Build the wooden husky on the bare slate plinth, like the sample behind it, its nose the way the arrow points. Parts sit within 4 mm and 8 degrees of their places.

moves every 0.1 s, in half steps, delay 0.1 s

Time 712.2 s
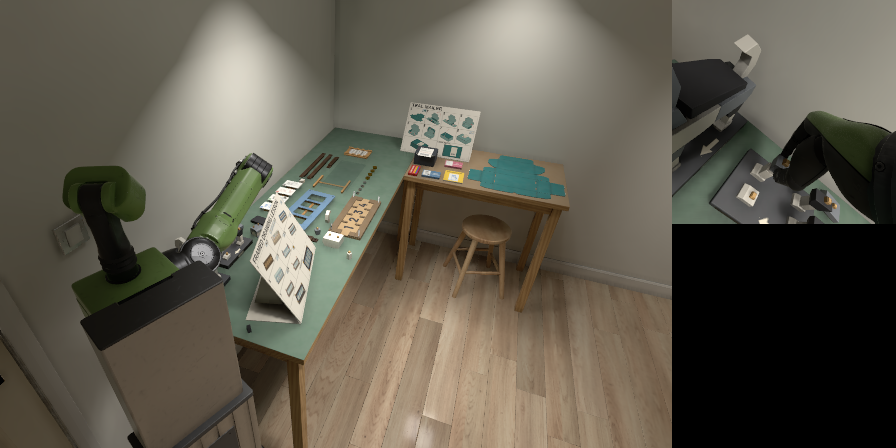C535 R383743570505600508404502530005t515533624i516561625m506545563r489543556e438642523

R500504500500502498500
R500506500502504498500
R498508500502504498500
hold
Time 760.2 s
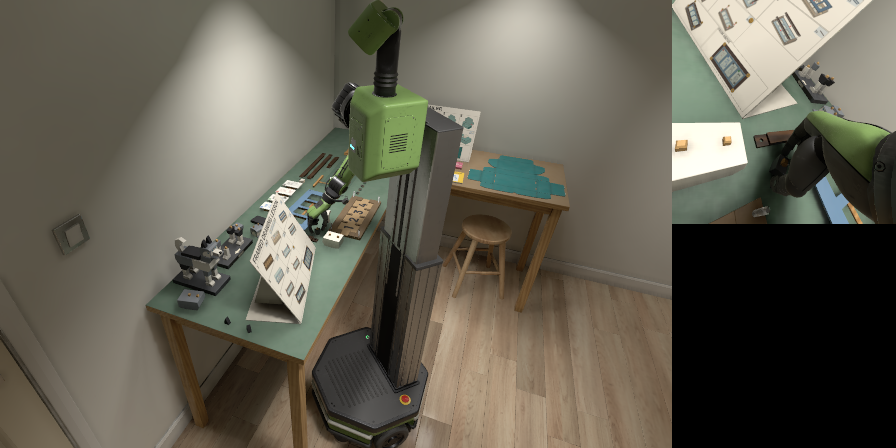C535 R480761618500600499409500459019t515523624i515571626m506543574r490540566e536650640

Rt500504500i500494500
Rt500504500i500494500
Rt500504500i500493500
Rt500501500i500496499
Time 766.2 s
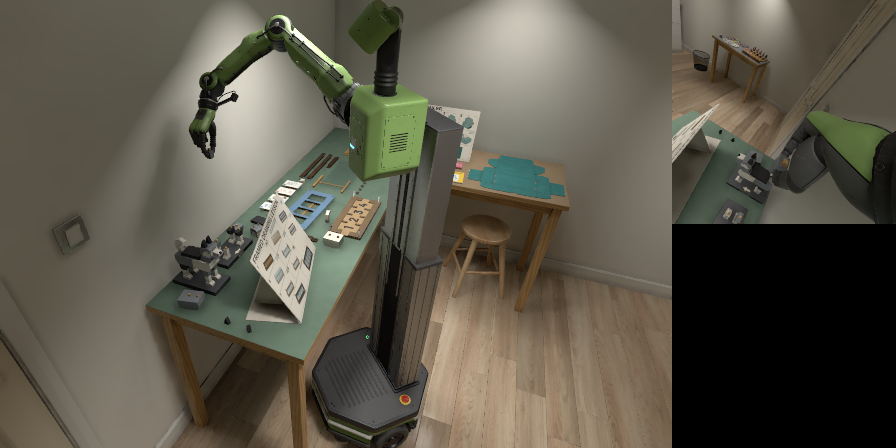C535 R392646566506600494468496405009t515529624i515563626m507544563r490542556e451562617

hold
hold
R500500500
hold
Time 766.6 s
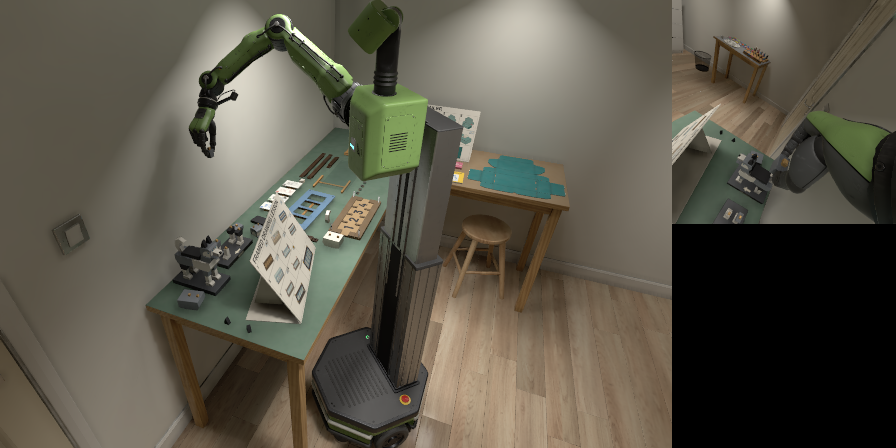C535 R392646567506600494468496405009t515529624i515563626m507544563r490542556e451562617

R500504500
R500512500e499512498
R500518500e499520498
R499524498e499526498
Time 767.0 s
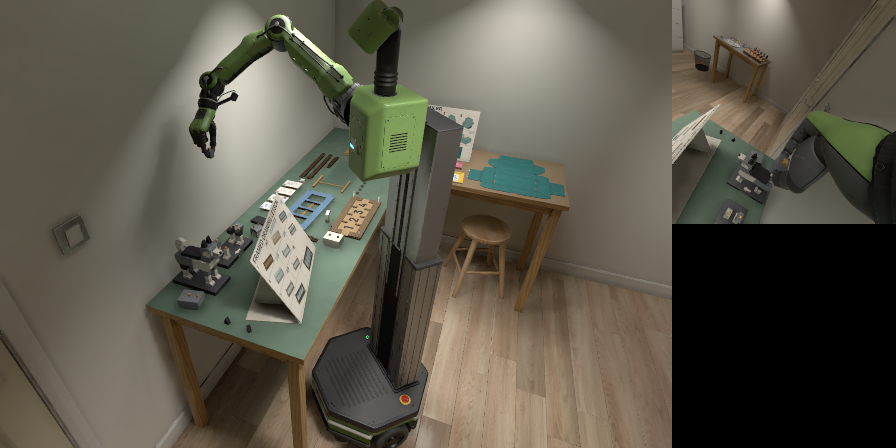C535 R392647567506600494468496405009t515529624i515563626m507544563r490542556e451563617

R499530498e499532498
R499540498e499540498
R500544500e499544498
R500550500e498546499
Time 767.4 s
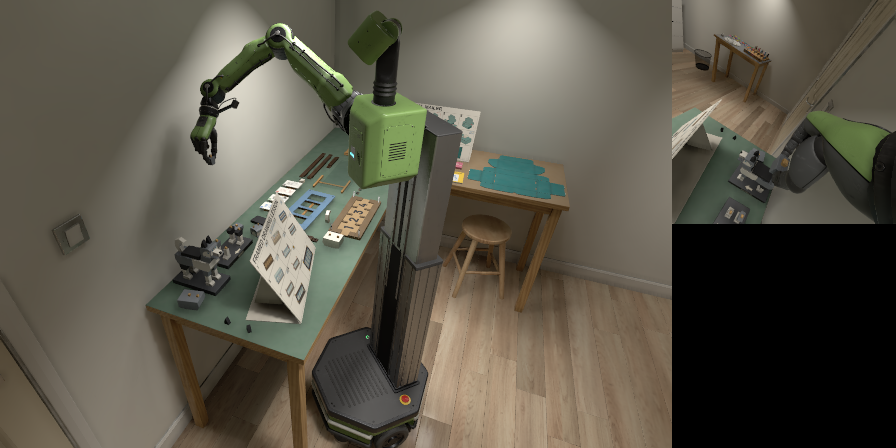C535 R392655567506600494468496405009t515529624i515563626m507544563r490542556e451572617

R500556500e498548499
R500554500e498548499
R499548498e498546499
R499544498e499544498
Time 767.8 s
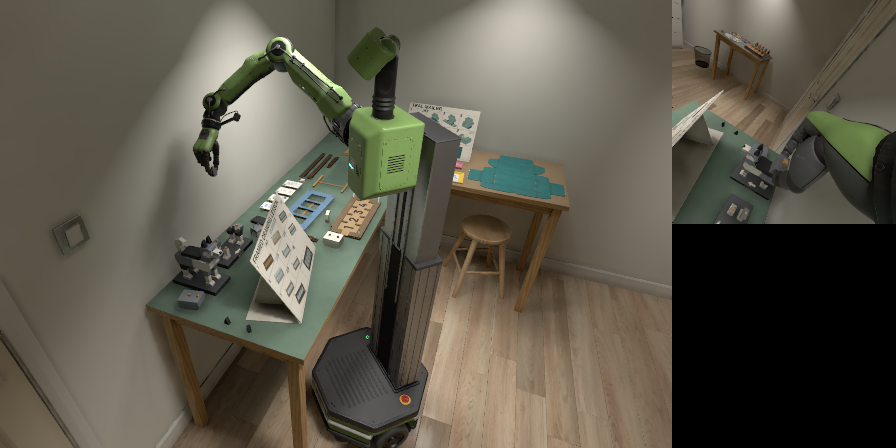C535 R392666567506600494468496405009t515529624i515563626m507544563r490542556e451583617

R499546498e499546498
R499546498e499546498
R499548498499500498500e499546498
R500546500e500546500
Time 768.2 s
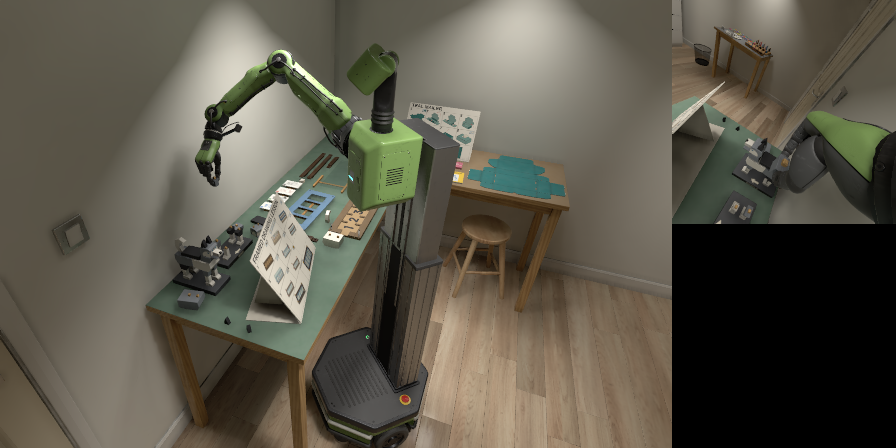C535 R392675567506600494468496405009t515529624i515563626m507544563r490542556e451590617

R498546501e500546500
R499546498e500546500
R499548498e500546500
R499548498e500546500
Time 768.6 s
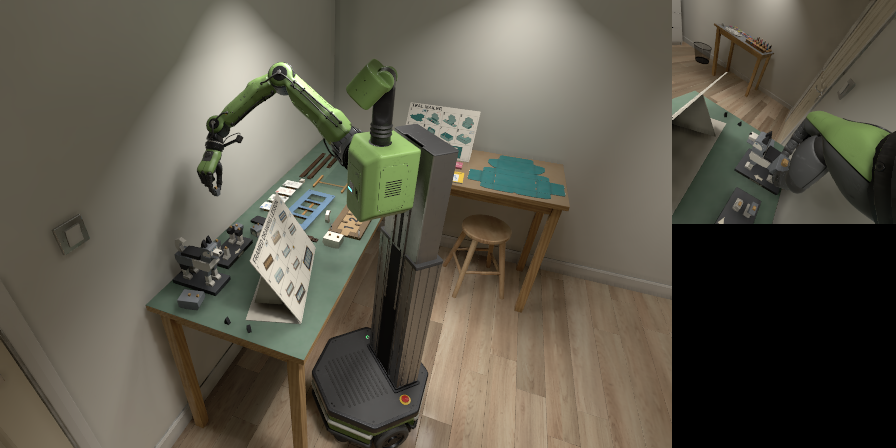C535 R392686567506600494467497405009t515529624i515563626m507544563r490542556e451603616

R498548499e500546500
R499544498e500544500
R499544498e500544500
R499544498e500546500
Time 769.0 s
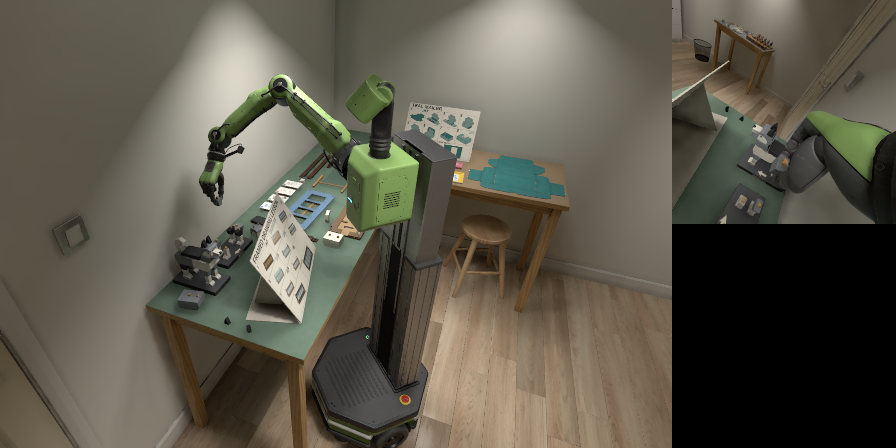C535 R392695567506600494467497406009t515529624i515563626m507544563r490542556e451610616

R500546500e500546500
R498550501e500546500
R498548499e500546500
R499548498e500546500
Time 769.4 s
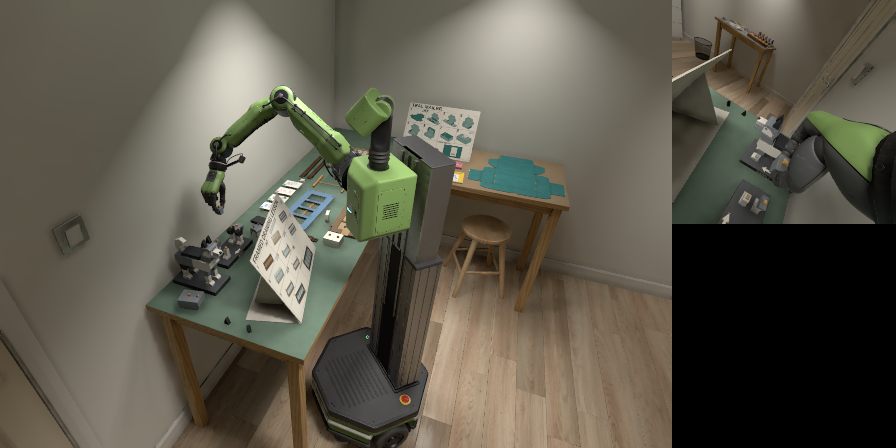C535 R392705567506600494468497405009t515529624i515563626m507544563r490542556e451620616

R499544498e500544500
R499546498e500546500
R499548498e500546500
R499548498e500546500
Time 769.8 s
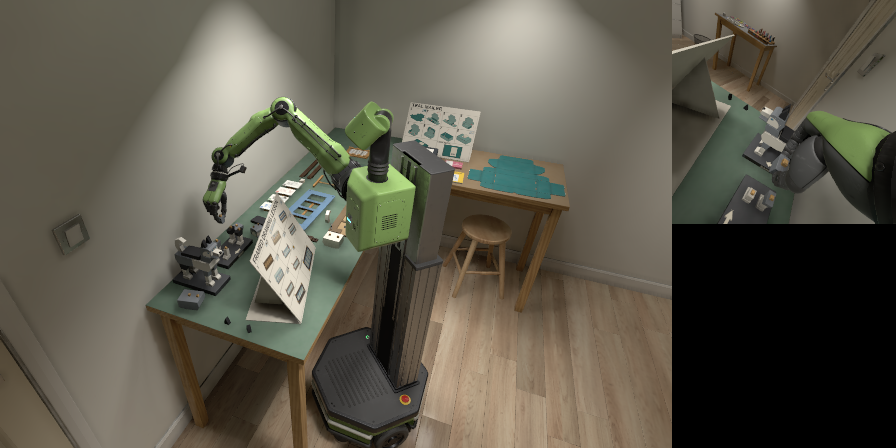C535 R392715567506600494467497406009t515529624i515563626m507544563r490542556e451630616

R500546500e500546500
R498546501e500546500
R499546498e500546500
R499540498e502544499
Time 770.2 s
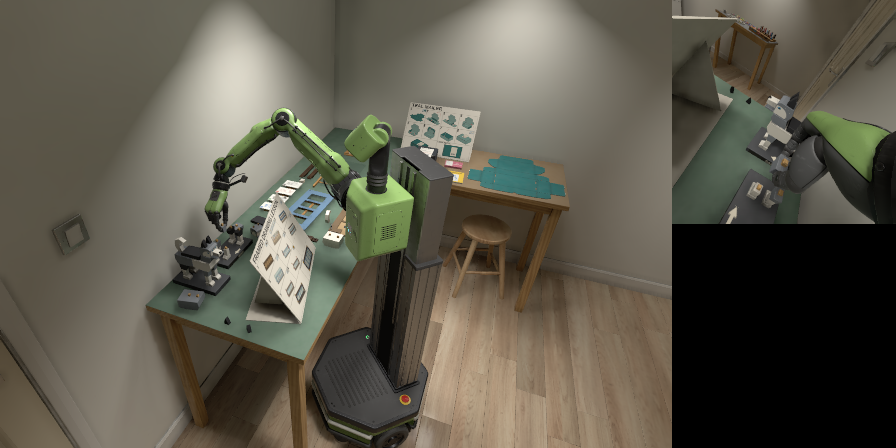C535 R392725567506600494468497405009t515529624i515563626m507544563r490542556e451640616

R499532498e502540499
R500526500e502532499
R500520500e500520500
R500512500e500510500
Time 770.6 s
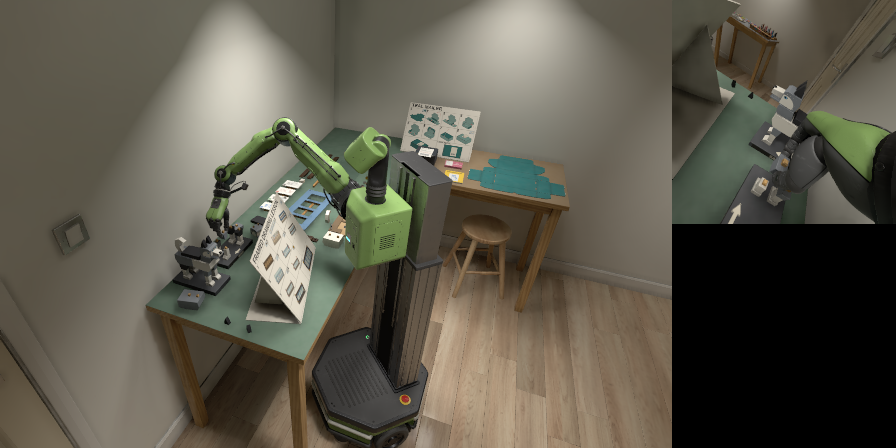C535 R392732567506600494468497405009t515529624i515563626m507544563r490542556e451649616

hold
hold
R499504502502496501500
R499508504504492501500
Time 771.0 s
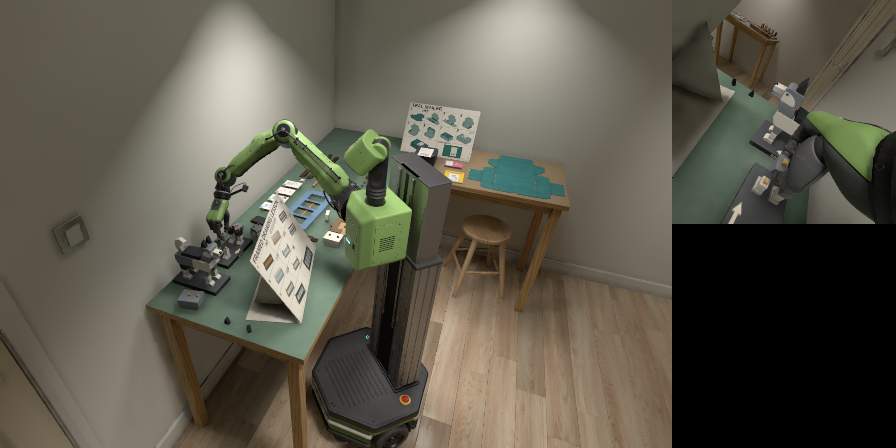C535 R392734567506600494468496405009t515529624i515563626m507544563r490542556e451650616

R499516502504496501500
R500524500503500503500
R502530499501504504500
R502532499503506503500
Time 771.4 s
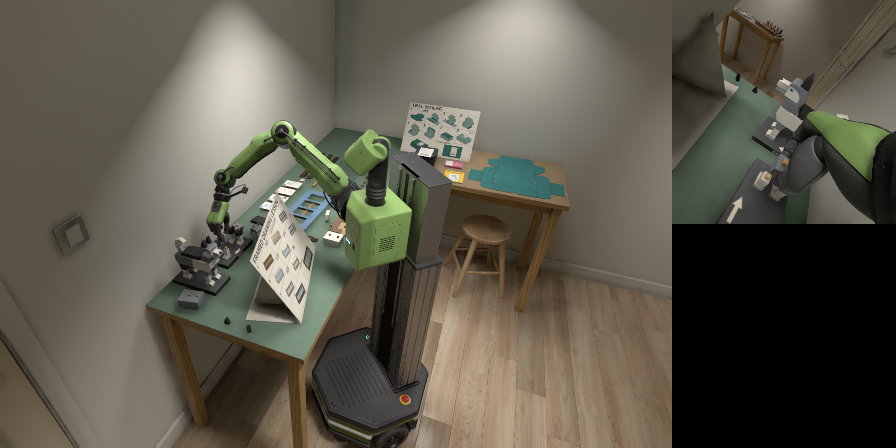C535 R391737567505600497470499404009t515529624i515563626m507544563r490542556e450651615

R500522500
R500508500
hold
hold
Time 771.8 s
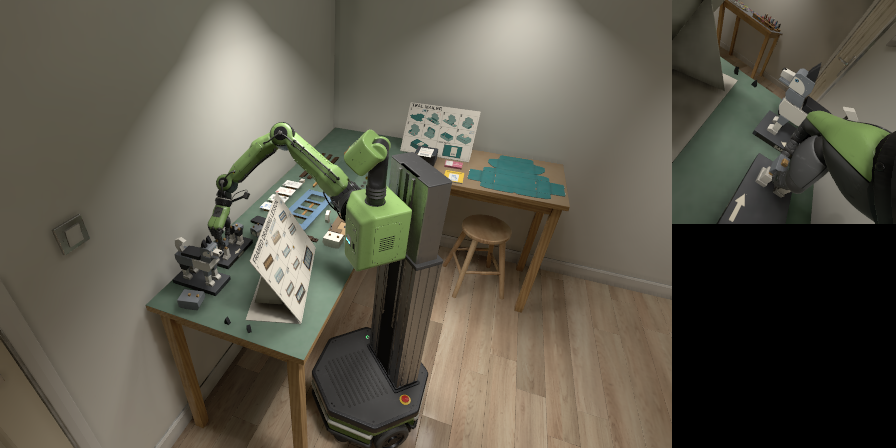C535 R392741567504600498468499405009t515529624i515563626m507544563r490542556e449652615

R500504500
R500508500502500499500
R502508499
hold
R500504500
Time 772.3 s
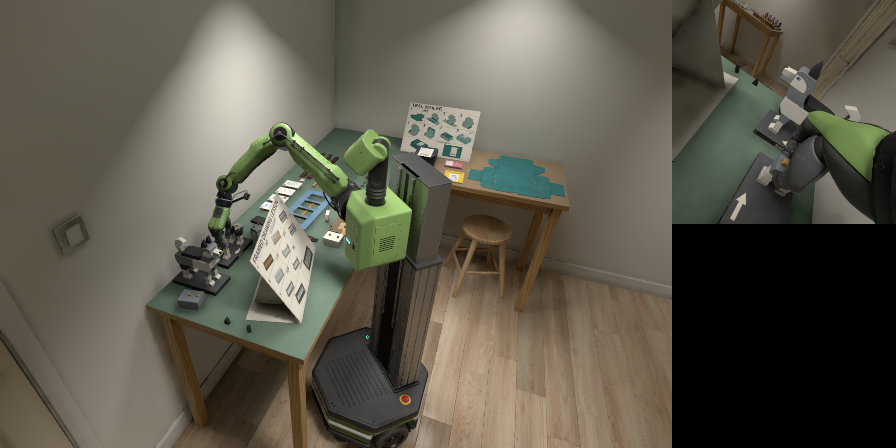C535 R392742567504600499468500405009t515529624i515563626m507544563r490542556e449652615

R500506500500502500500
R499508498
R501508498501502502500
hold
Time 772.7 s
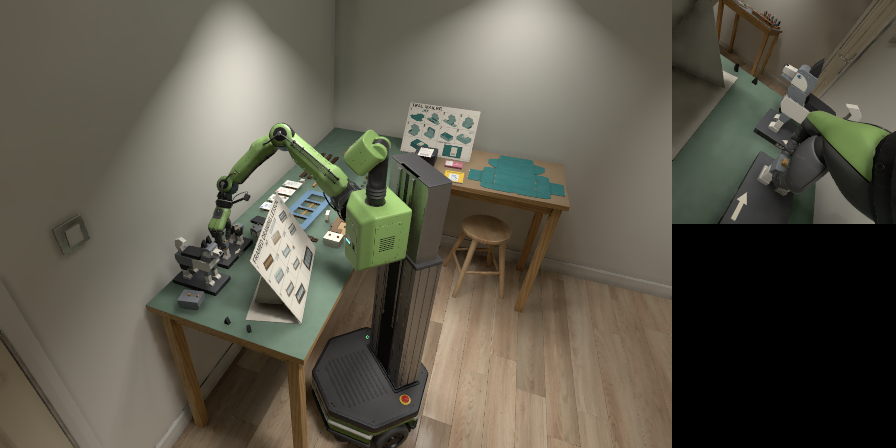C535 R392744567504600499467500406009t515529624i515563626m507544563r490542556e448653615

hold
hold
hold
R500504500500502500500
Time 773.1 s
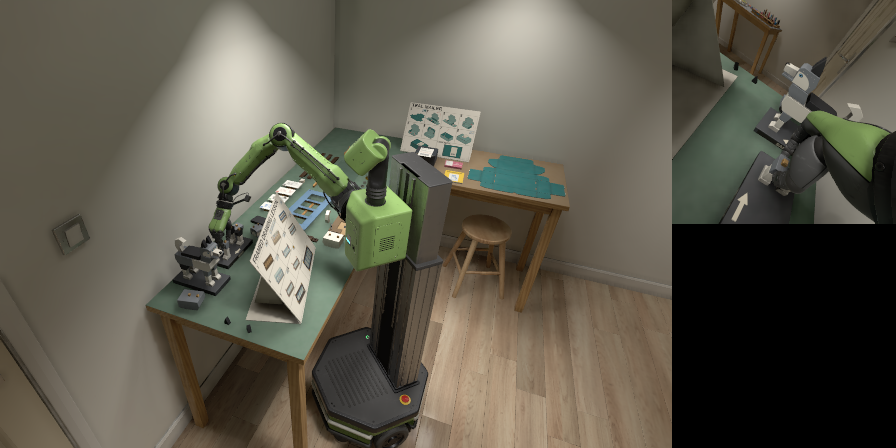C535 R392744567503600499467500406009t515529624i515563626m507544563r490542556e448653615

R500506500499504502500
R500506500
R500504500
hold
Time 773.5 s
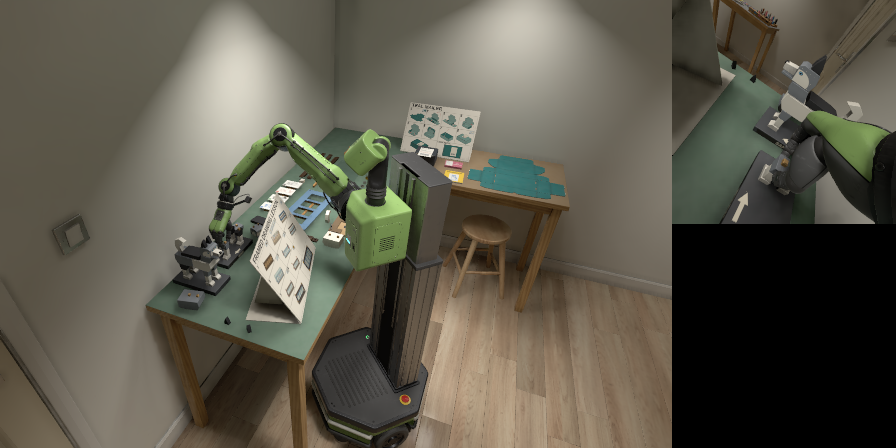C535 R392745567502600499465499406009t515529624i515563626m507544563r490542556e448653616

Rt502509498m500501500r500501500
hold
hold
hold
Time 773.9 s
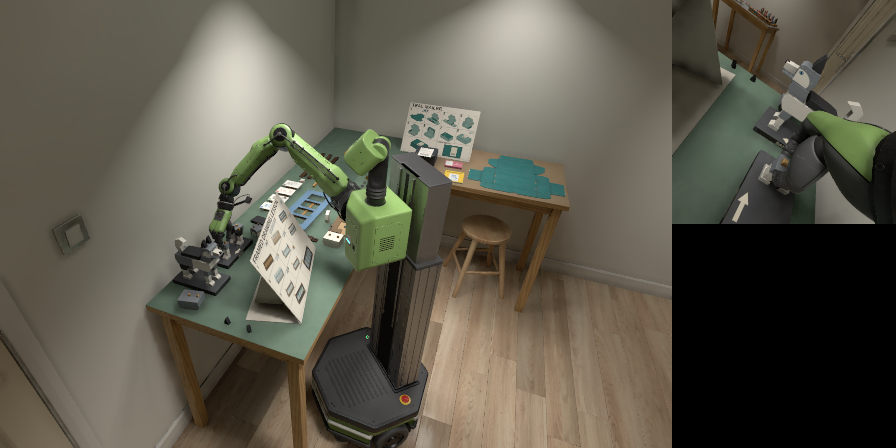C535 R392745567502600499465499406010t515529624i515563626m507545563r490543556e448653616

hold
R502502499
hold
hold
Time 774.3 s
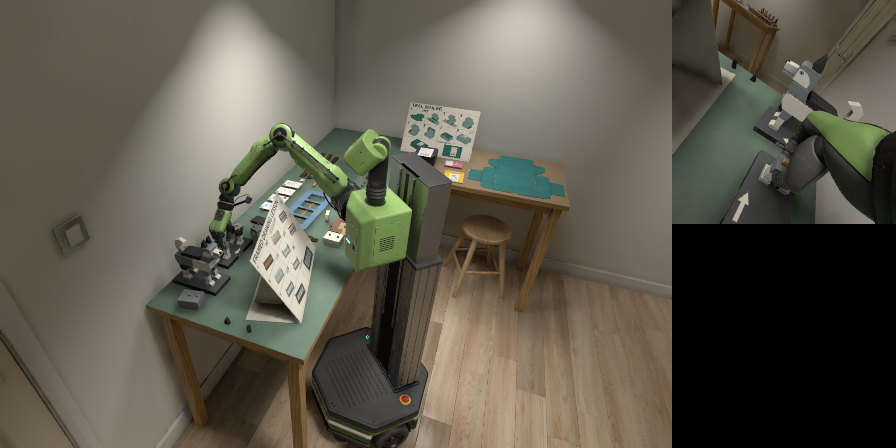C535 R392745567502600499465499406009t516529624i515563626m507545563r490543556e448654616

hold
Rt500509498
Rt500506498i501494498
Rt500501500i500498500
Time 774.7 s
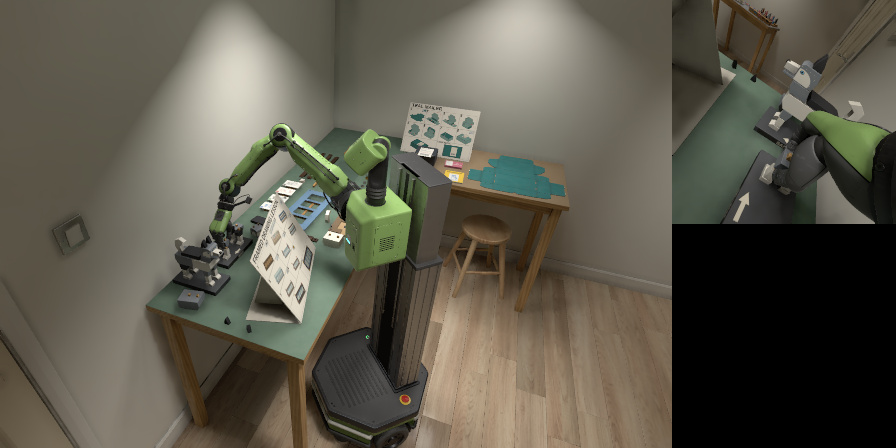C535 R392746567502600499465499406006t516532624i516561625m507545563r490543556e448654616

Rt500498500i500501500
Rt500496500i499504500
Rt500495500i499505500
Rt500491500i500510500m500500502r500499502
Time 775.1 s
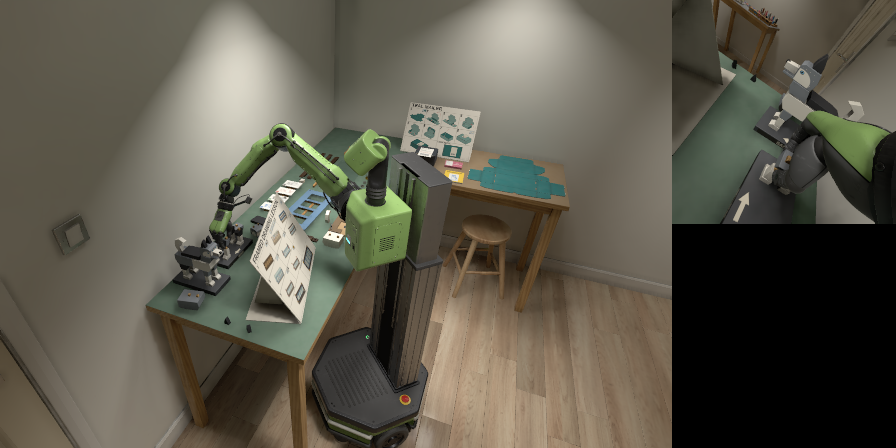C535 R392746567502600499465499406009t516530624i515562625m507545563r490543556e448654616

Rt500493500m500500504r500498506
Ri500506500m500499504r500497507
Rm500498508r500498506
Rm500499507r500499504
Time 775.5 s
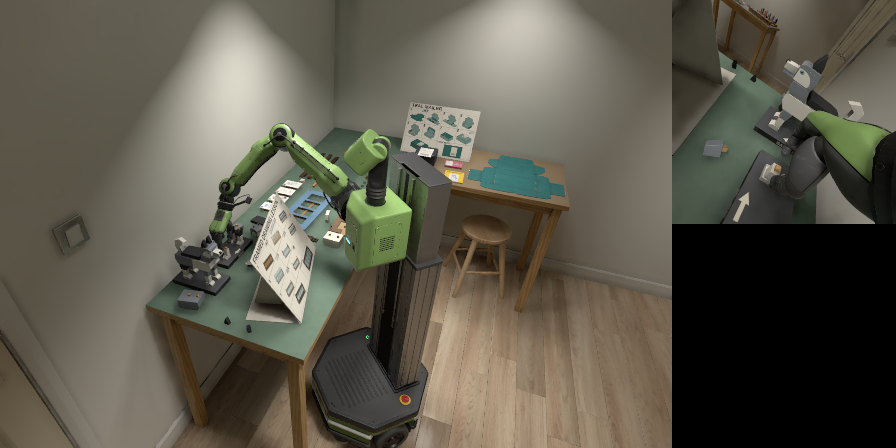C535 R392746567502600499465499406020t516522624i515571625m507544567r490540562e448654616

Rm500500506r500500503
R500494500
R502486499498496499500
R502474499497494497500
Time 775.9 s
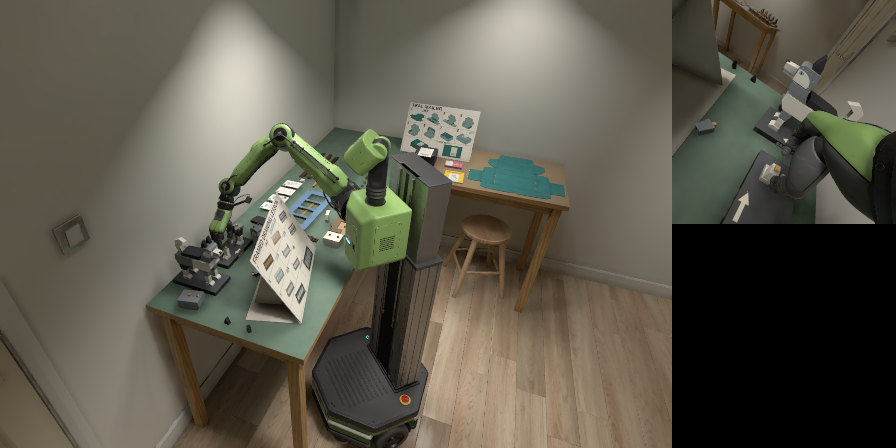C535 R392745567502600498465499406021t516522624i515572625m507543574r490540565e449654616

R500468500497494497500
R498464501498494499500
R500466500498494499500
R500478500
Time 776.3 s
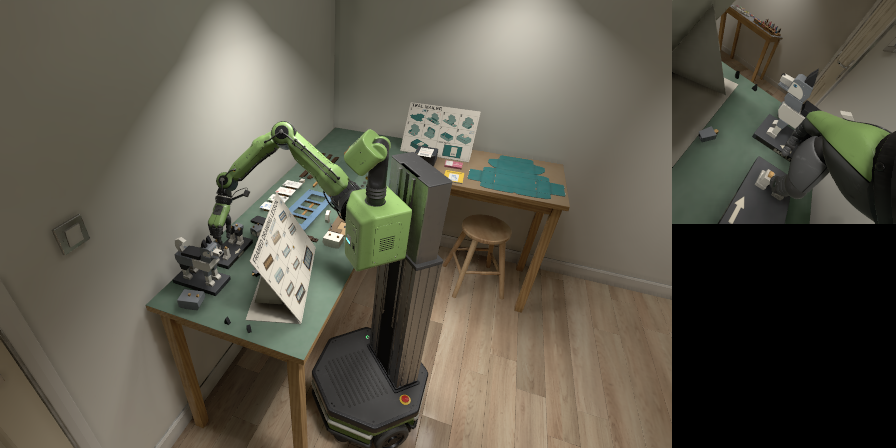C535 R392738567504600496470498405021t516522624i515572625m507544574r490540566e450652616

hold
hold
hold
R508486498499490498500t500498501i500502500
R515470495499480498500
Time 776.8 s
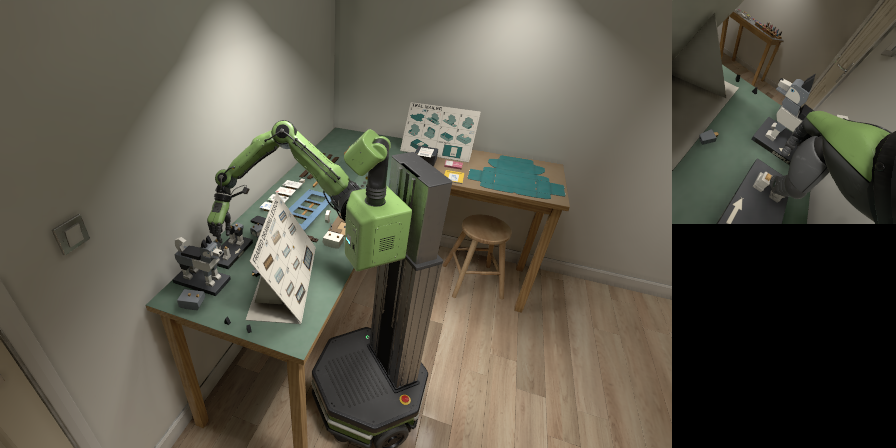C535 R392736567505600496471497404021t516522624i515572625m507544574r490540566e450651616

R521456494499472498500
R527452494499468498500e509478489
R530452497501464498500
R533458498501464498500
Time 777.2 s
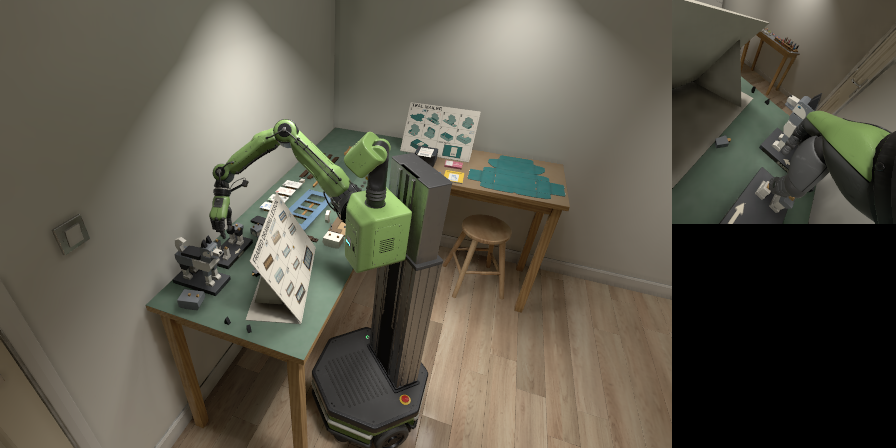C535 R397727566506600497492498400024t515520625i515574625m507544574r490540566e452646614

R535476500499464498500
R534490500498464499500
R534512502498464499500
R532530501498464499500
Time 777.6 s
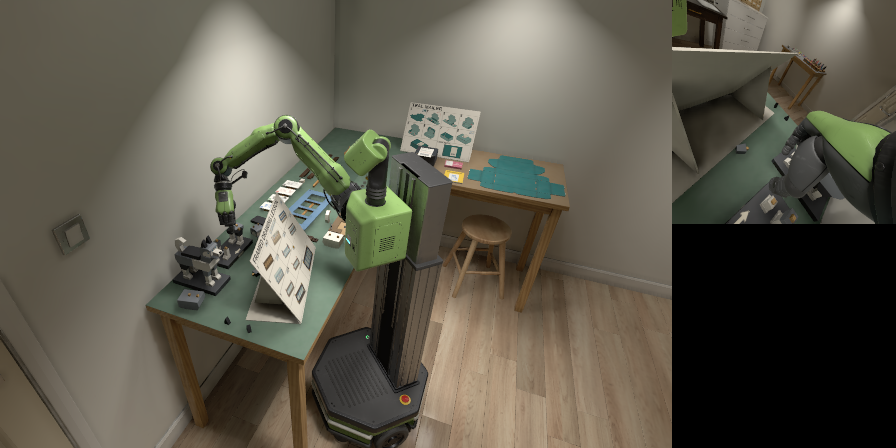C535 R403722566508600498516497401024t515520625i515574625m507544574r490540566e453644612

R534552500498464499500
R537568499496464499500
R542580500494464500500
R542582502492466500500
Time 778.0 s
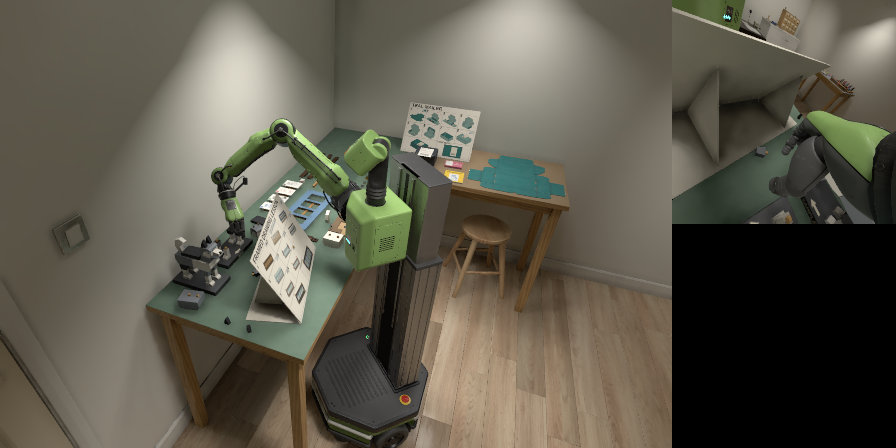C535 R412735566509600498544494410024t515520625i515574625m507544574r490540566e447649609

R536566501494474500500
R527544500496484499500
R515522500498492501500
hold
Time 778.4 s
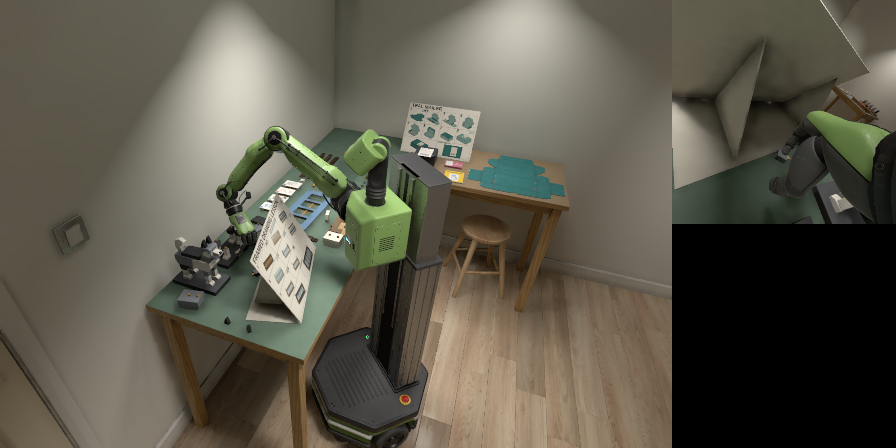C535 R418746566510599495558490419024t515520625i515574625m507544574r490540566e444653608

R500500500500500500500
hold
B500500502
B496500512
B490500529
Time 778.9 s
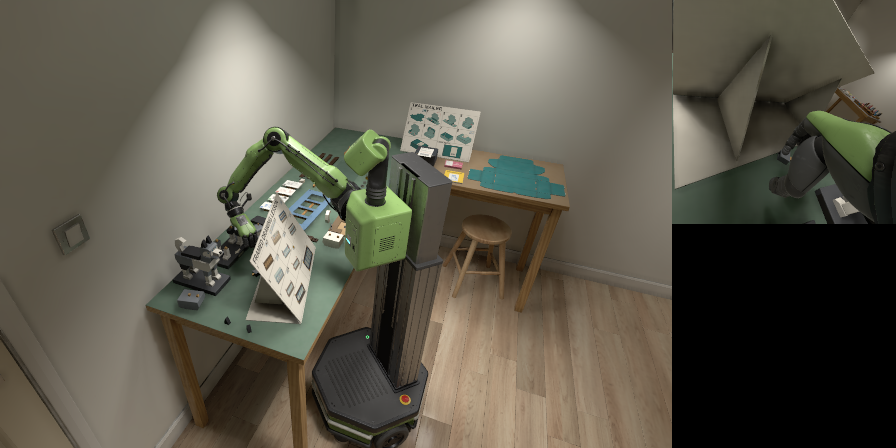C535 R419747566510599495559490420024t515520625i515574625m507544574r490540566e444653608

B484499549
R504498499 B482499562
B483499561
R500500498 B487499548
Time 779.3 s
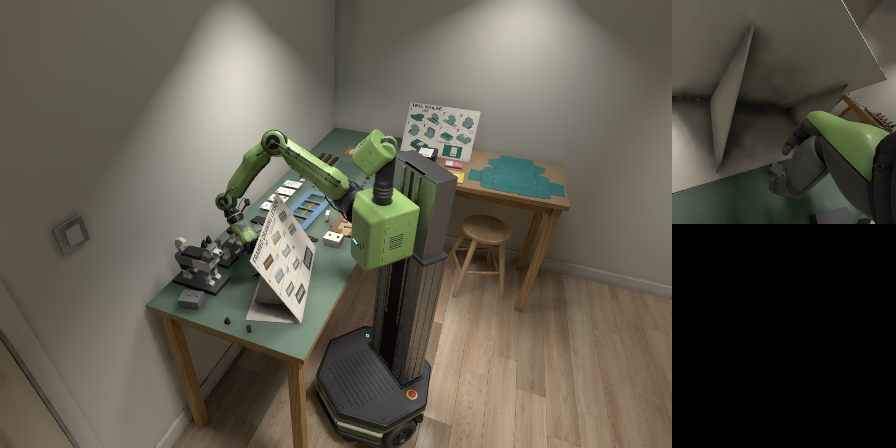C535 R422747554510599496568490427024t515520625i515574625m507544574r490540566e443653601

B493499527
hold
hold
hold
